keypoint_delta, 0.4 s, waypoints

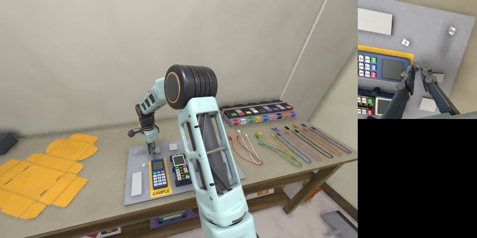R -150 594 526, -1 100 1, -61 -1 79, 15. Base. Camera 659, 0 57 82, 100 0 0

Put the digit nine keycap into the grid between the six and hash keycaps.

R571480457478500496527500501
